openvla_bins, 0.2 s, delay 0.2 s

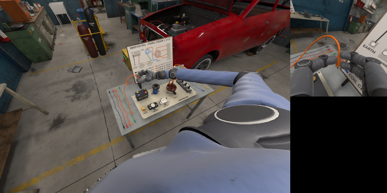R -74 -188 962, -86 -2 52, 27 -87 42, 5, tips 0 -15 159, 15 11 161, -15 14 160. Base. Camera 1723, 0 -61 -79

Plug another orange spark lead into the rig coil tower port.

168 128 132 126 117 153 0 128 130 127 128 126 127 128 126 127 128 128 128
